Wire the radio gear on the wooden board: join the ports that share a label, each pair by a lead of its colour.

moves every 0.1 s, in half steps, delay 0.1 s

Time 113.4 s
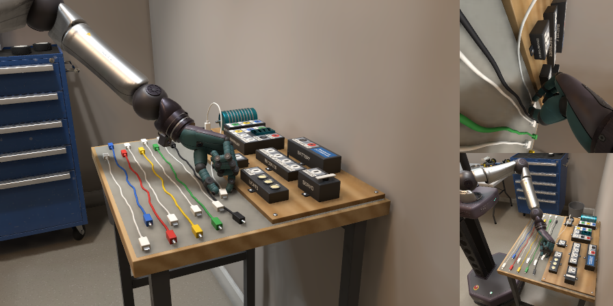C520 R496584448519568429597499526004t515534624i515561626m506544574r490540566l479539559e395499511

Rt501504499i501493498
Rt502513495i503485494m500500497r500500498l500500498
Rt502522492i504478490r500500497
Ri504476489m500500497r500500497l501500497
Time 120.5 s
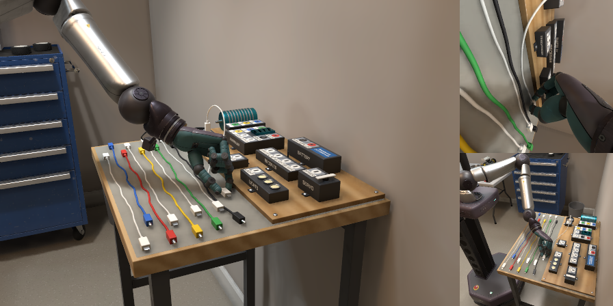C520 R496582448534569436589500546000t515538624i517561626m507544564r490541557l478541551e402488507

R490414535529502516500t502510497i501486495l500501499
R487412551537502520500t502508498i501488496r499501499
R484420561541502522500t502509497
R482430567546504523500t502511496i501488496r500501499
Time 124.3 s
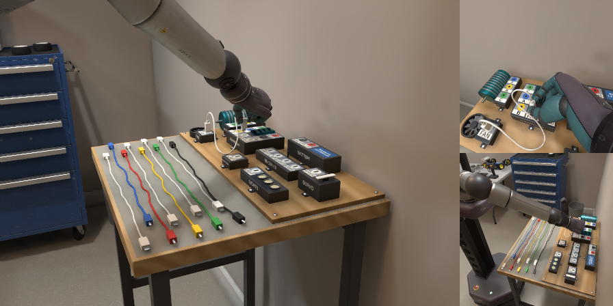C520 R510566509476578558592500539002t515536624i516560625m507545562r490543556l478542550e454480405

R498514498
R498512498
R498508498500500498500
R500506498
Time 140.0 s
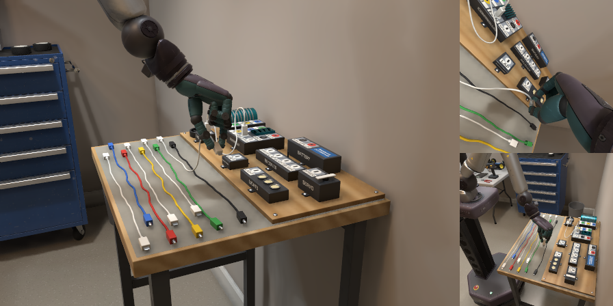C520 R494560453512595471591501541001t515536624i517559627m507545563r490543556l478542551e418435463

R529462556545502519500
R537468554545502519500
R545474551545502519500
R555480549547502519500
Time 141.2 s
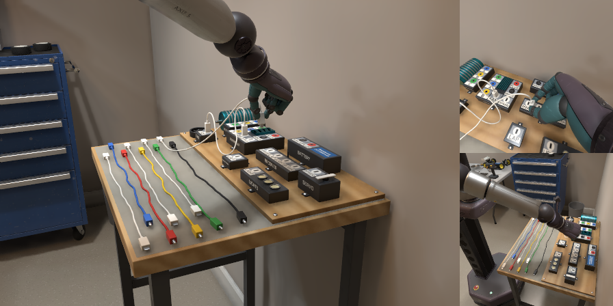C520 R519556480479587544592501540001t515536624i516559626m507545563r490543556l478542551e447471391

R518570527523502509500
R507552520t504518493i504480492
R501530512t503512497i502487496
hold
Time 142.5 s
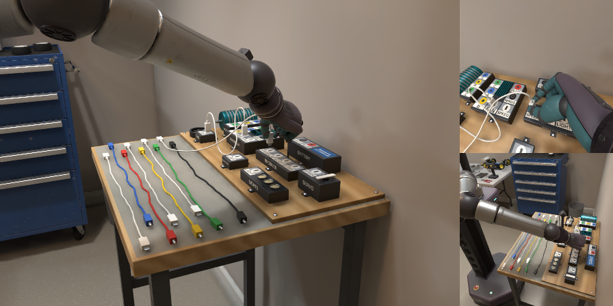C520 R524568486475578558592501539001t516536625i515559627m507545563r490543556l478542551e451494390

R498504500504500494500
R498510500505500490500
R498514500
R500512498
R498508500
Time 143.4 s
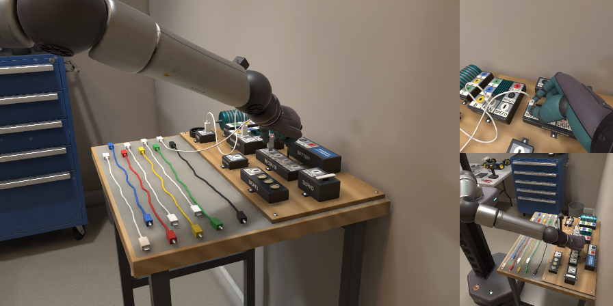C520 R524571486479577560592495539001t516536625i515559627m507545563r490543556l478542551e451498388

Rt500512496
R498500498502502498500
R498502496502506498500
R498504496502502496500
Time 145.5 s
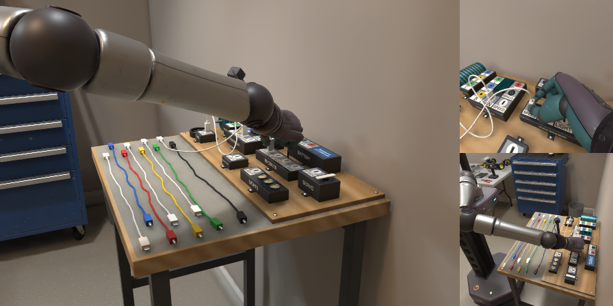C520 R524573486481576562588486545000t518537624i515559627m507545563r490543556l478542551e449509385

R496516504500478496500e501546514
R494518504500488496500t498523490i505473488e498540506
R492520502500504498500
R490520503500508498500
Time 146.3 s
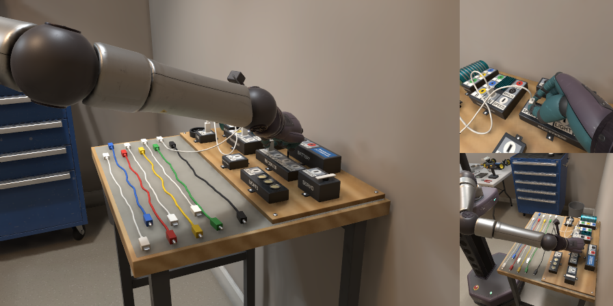C520 R524574486479576561585483550000t518538624i516560627m507545563r490543556l478542551e448514385

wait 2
R492514506
R492514506500498500500
R494516504
R496514500t495522491i505472488
R496510498494506506500
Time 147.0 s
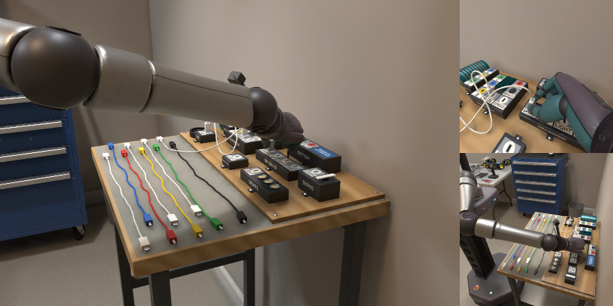C520 R524574486479576561585483550000t518538624i516560627m507545563r490543556l478542551e448514385

R496506500493514512500
R496502502489520517500
R496500502489520519500t496517494i504478492
R498500500493516514500t499506498i501492498
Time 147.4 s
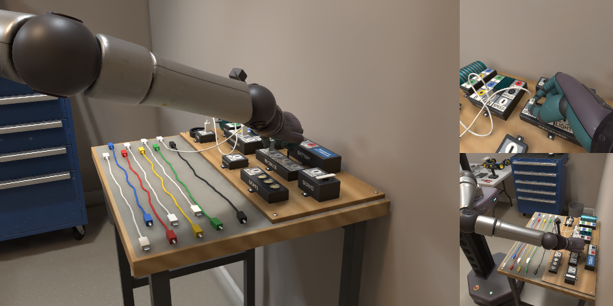C520 R524574486479577561588488546000t517537624i515560627m507545563r490543556l478542551e449509386

Rt502499500i500501500
Rt502498500i499503500
Rt501496500i499505500
Rt499492500i499506499m500499505r500500503l500498504
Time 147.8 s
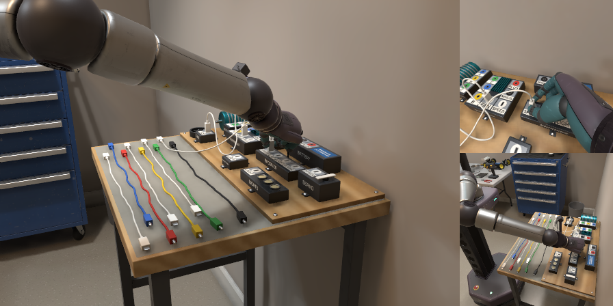C520 R524574486478577560592495539004t518535624i515563627m507545563r490543556l478542551e450502387

Rt498494500i500504499m500499504r500499504l500499503
Rt498497500i500500499m500499507r500498507l501498506
R498496498r500499504l500500503
R504482492m499501504r500500504l500500503
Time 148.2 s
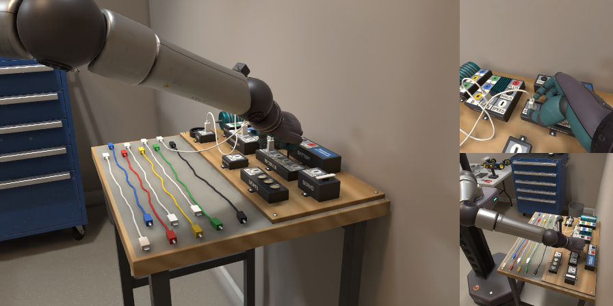C520 R524574486478577560592495539012t516529624i515567626m507544568r490541560l478540555e450502387

R509464481m499500502r500500502l500500502
R512432469m500500502r500500502
R508408463498500500500t500501500i501497500m500500503r500499502l501499502
R478396471i500498500
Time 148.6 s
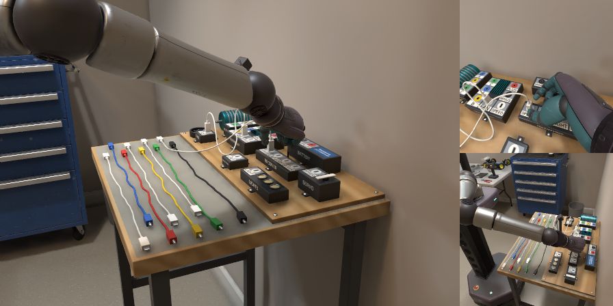C520 R525569483478577560592495539011t515529624i515566626m506543572r490541564l478540558e450499386

R441402486
R402428500498500500500
R379452513496500500500
R365476524
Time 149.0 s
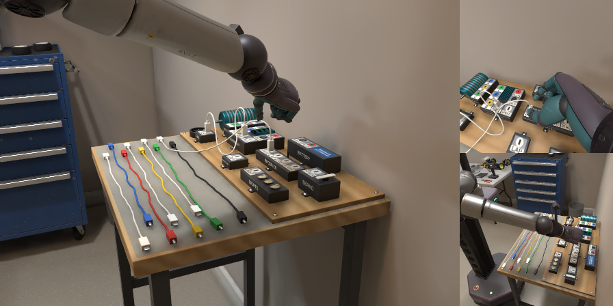C520 R519554480479578559592495539009t515529624i515564626m506544574r490540566l479539559e445484381

R362490533496500500500
R362502540
R365508548496500502500
R369514560496500502500
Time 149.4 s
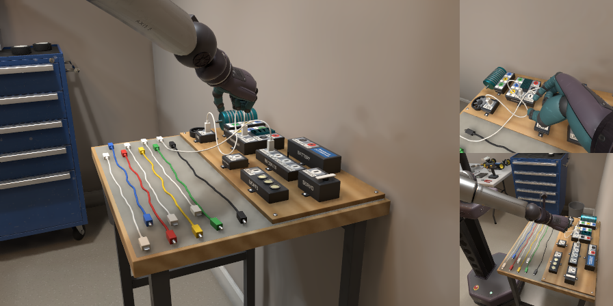C520 R497551485479579557592496539009t515529624i515564626m506544574r490540566l479539560e439468381

R378520570
R389526581496500500500
R397532590496500500500
R408538600496500500500e524462657
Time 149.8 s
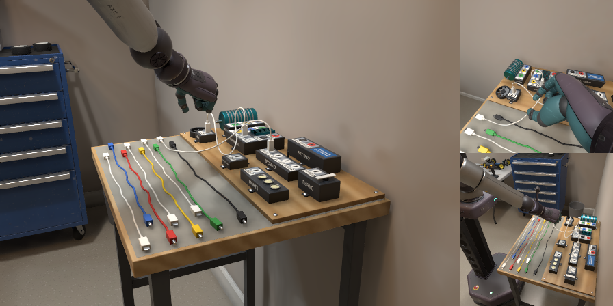C520 R477554495478580556592498539009t515529624i515564626m506544574r490540566l479539560e440455394

R416546605496500500500e524480663
R424556605496500500500e524502661
R432562598
R443568584496500500500
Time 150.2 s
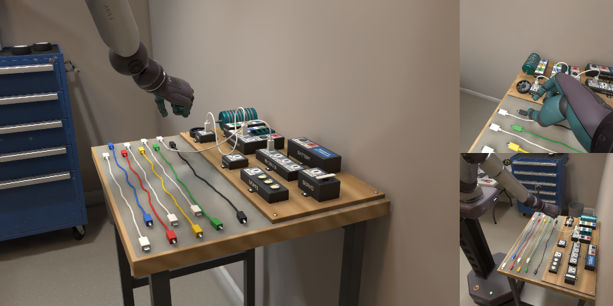C520 R462563514478581554592499539009t515529624i515564626m506544574r490540566l479539560e445452425

R458566565
R471560544
R482548527
R489530515
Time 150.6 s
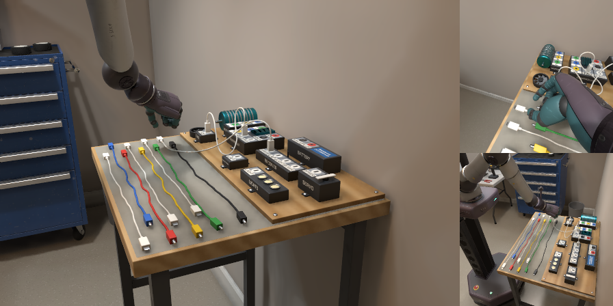C520 R456572524478582553592500539009t515529624i515564626m506544574r490540566l479539560e447458437

hold
hold
hold
hold
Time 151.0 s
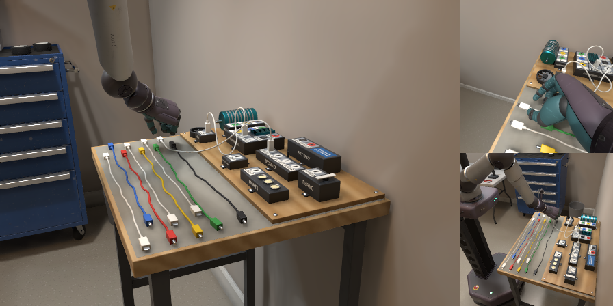C520 R455576526478582553592500539009t515529624i515564626m506544574r490540566l479539560e449461440

hold
hold
R500498496
hold
hold
R500500498
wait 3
R495512510
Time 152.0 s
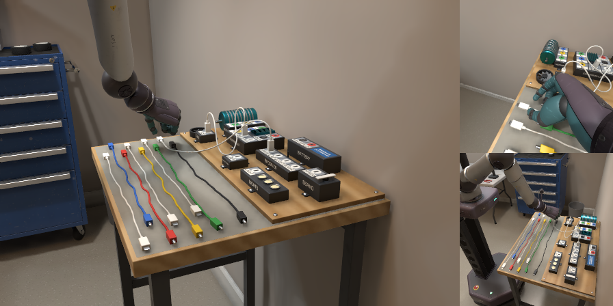C520 R455577526478582553592500539009t515529624i515564626m506544574r490540566l479539560e449461440

R489524521
R488534527
R489532523
R493526514
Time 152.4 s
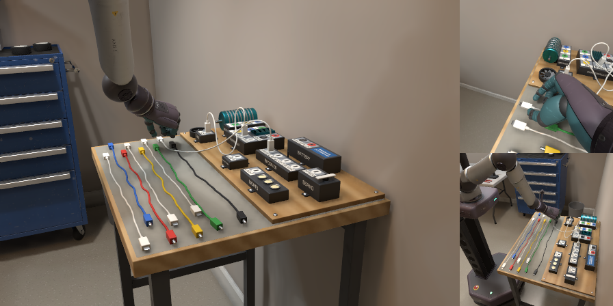C520 R454580529478582553592500539009t515529624i515564626m506544574r490540566l479539560e450464443

R494518506
hold
R500504498
hold
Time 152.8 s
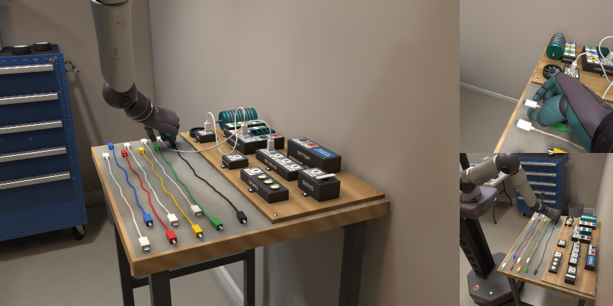C520 R453583531478582553592500539009t516529624i515564626m506544574r490540566l479539560e451468446

Rt500504500i501494500
hold
Rt499505500i501493500
Rt499505500i501492499
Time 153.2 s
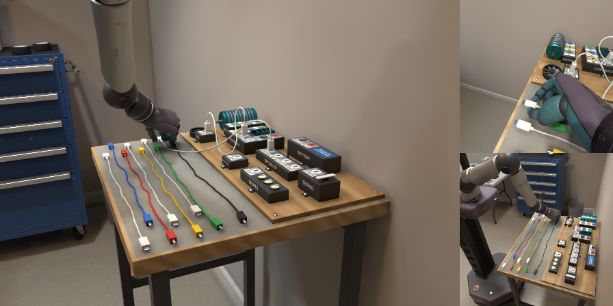C520 R453583531478582553592500539005t516532625i516560626m506544574r490540566l479539560e451468446

Rt499505499
Rt499508497i501490496m500500499l500500499
Rt500517494i502482493m500500497r500500497l500500498
Rt501524490i504476489l501500497
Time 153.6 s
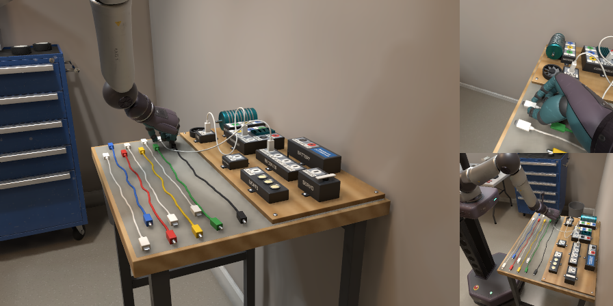C520 R453584531478582553592500539003t516533625i516557626m506544574r490540566l479539559e451468446

Ri504478490m500500497r500500497
Rt501524491i504478490m500500497r500500497l501501497
Ri503477490m500500497r500500497
Rm500500497r500500497l500500498
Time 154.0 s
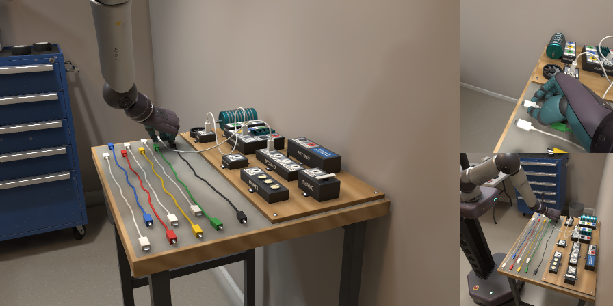C520 R453584531478582553592500539002t516534624i518556626m506544569r491540561l479540555e451468446

Rm500500497r500500497l500500498
hold
R500498498t502523491m500500497r499501498l500501498
R500486498
R502468496498502498500
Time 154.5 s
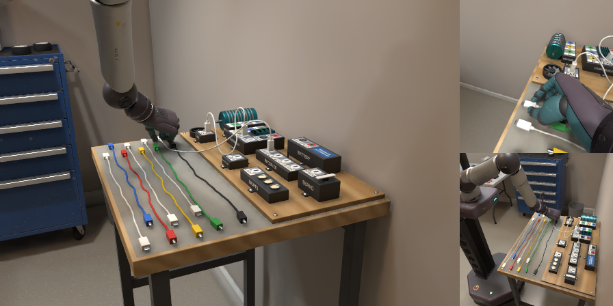C520 R453584531478582553592500539002t516534624i518556626m506544565r490540558l479540552e451468446

R509442487490500495500t502516495i501483493m500501498r500501499l500501499
R517422477477500489500t502510497i500489496
R530414462467500486500r500501499l500501499
R539414454461500482500t502511497r500501499
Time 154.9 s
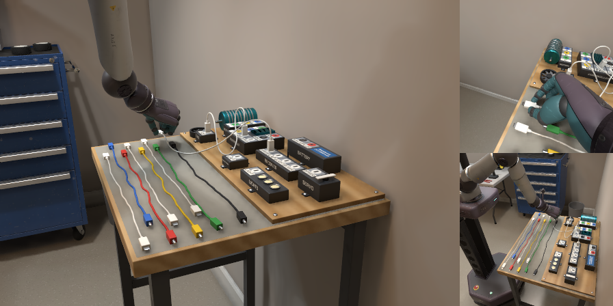C520 R455575528481586547592500539003t516533624i516557626m506545563r490541557l478541551e441452449

R547424447457500483500t502514496i502487495r500502499
R549434445455500483500t502516495i502484494
R551442445455500481500t502519494i503482493
R551450445455500481500t502521493i503480492
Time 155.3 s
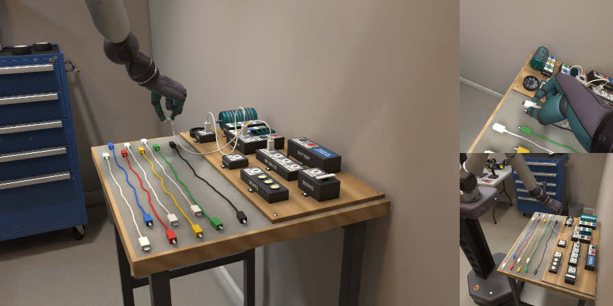C520 R462565520488595528592500539003t516533624i516557626m506545563r490543556l478542551e426439456

R553454447455500481500t503523491i504478490
R555458451455500481500i505477489
R559460456455500479500
R562464460455500479500
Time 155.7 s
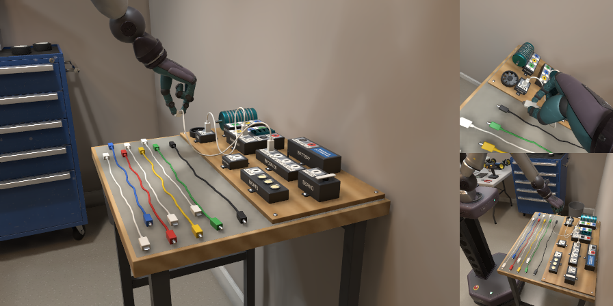C520 R470559511498600503592501539002t517534624i516557626m506545563r490543556l478542551e405433472

R568466468455500479500
R573470474455500479500
R579476485453500479500
R582482495453500479500
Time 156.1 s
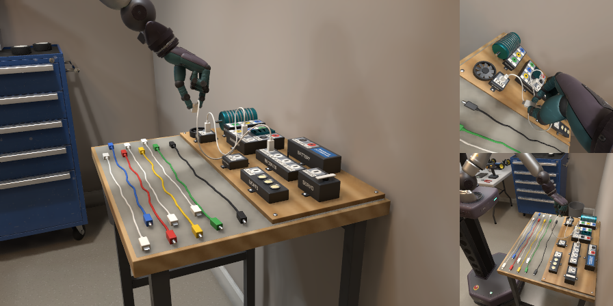C520 R481553504508597479592501539002t517534624i516557626m506545563r490543556l478542551e388443490

R587492507455500479500
R589502515455500479500
R591524516455500479500
R589542515455498479500
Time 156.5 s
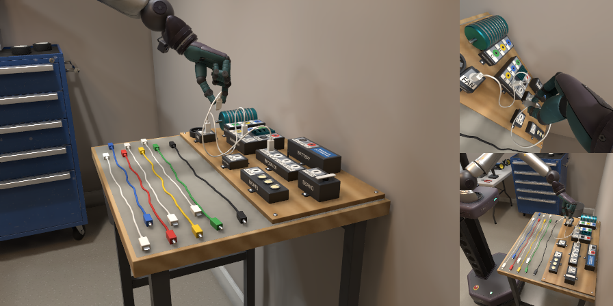C520 R496551504518587455592500538002t517534624i516557626m506545563r490543556l478542551e384465505

R576562505461498482500
R562570496467498486500t501523491i504477490
R542566491479500489500
R527552488t500516495i503483494
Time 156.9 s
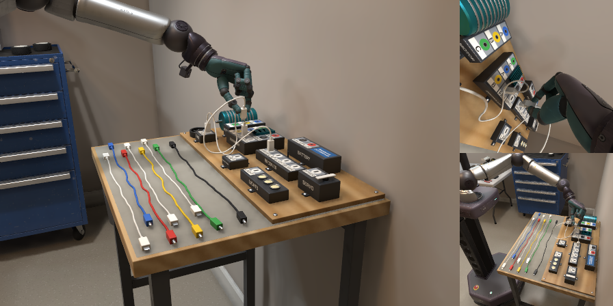C520 R510559505527572436592500539002t517534624i516557626m506545563r490543556l478542551e389490511

R513532491496500496500t500510497i500488496
Rt501510497
hold
hold
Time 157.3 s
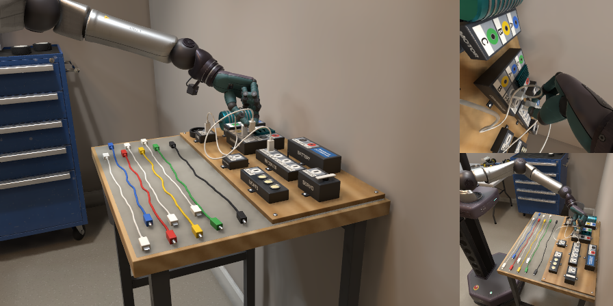C520 R513566504529568432592500539003t516534624i516557626m506545563r490543556l478542551e391499512

hold
R496508496500500498500
R496514496500500496500
R494516496
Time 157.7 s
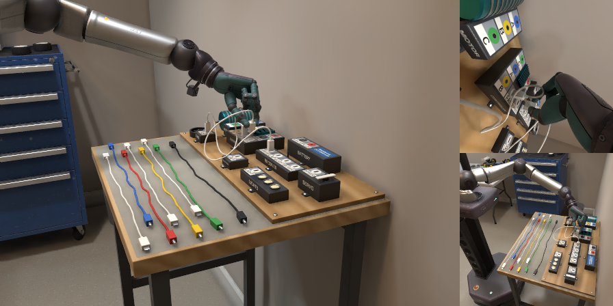C520 R513566503529568432592499539003t516534624i516557626m506545563r490543556l478542551e391500512

R496512496
R498510496
hold
R500504498502500498500
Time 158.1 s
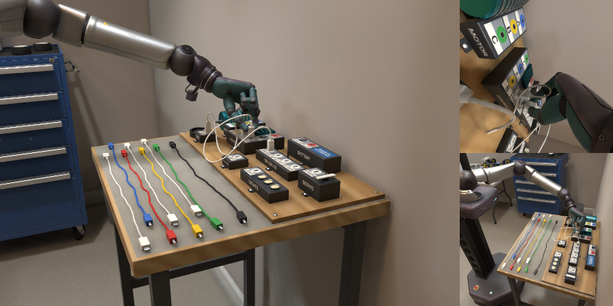C520 R513569503530567432592498539003t515534624i516557626m506545563r490543556l478542551e390503512

hold
Rt502513496i502486495
R498500498500500500500t503515495i503484494
Rt504518494i504481493
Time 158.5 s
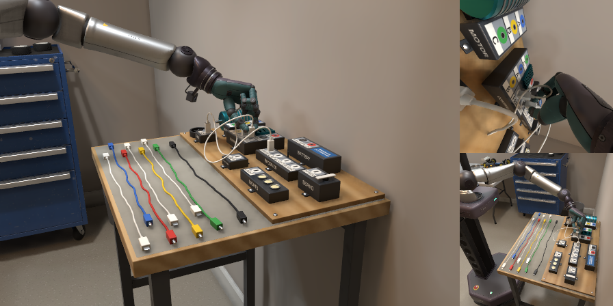C520 R513569503530567433592497539003t515534624i516557626m506545563r490543556l478542551e390503512

Rt504520493i504479491
R498502498t504523491i503476489
R494504498502496498500
R494504498502500496500
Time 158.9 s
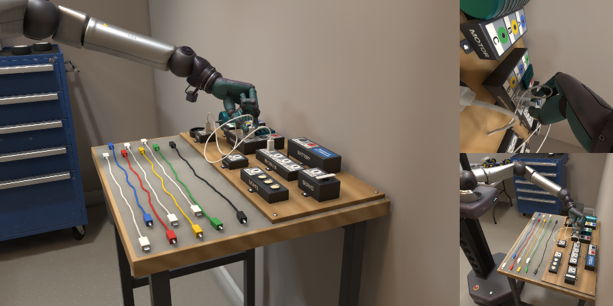C520 R513569503530567432592497539002t515534624i516557626m506545563r490543556l478542551e390503512

R496506498502508496500
R498506498502512496500
R498508496504510494500
R496510496504508494500
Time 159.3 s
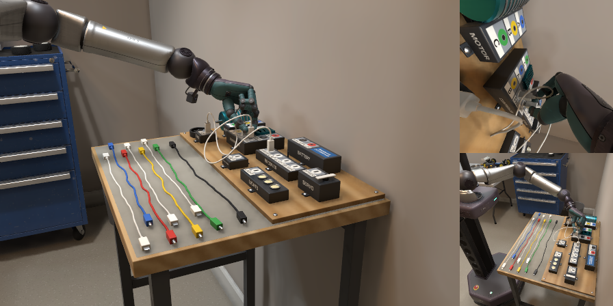C520 R512570504530567432593495536002t515535624i516557626m506545563r490543556l478542551e389506512

R496512496504510492500
R496514494502510494500
R498514494502508496500t507521492
R498512494
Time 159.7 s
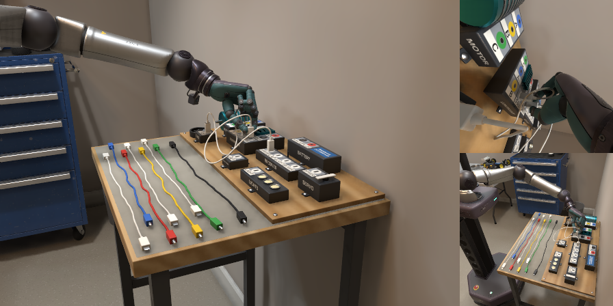C520 R512570504530567432594490531001t513536624i516558626m506545563r490543556l478542551e388510512

hold
hold
R497512490506498500500
R497512488510494497500
